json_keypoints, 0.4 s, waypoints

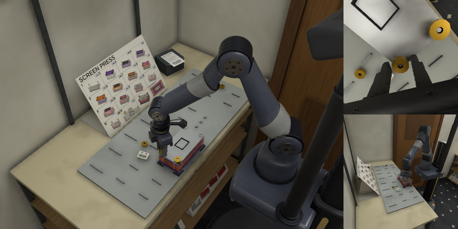R 453 188 99, -1 0 -100, -87 49 1, 35. Base. Camera -94 852 1153, 42 -57 -71, -80 -60 -1
{"arm": {"points": [454.1, 188.3, 219.3, 477.4, 174.8, 99.1, 429.3, 201.6, 99.4]}, "base": [0.0, 0.0, 0.000]}

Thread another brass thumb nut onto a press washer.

{"arm": {"points": [454.2, 189.1, 250.1, 481.6, 185.4, 130.1, 426.7, 190.0, 130.1]}, "base": [0.2, -0.1, 0.000]}
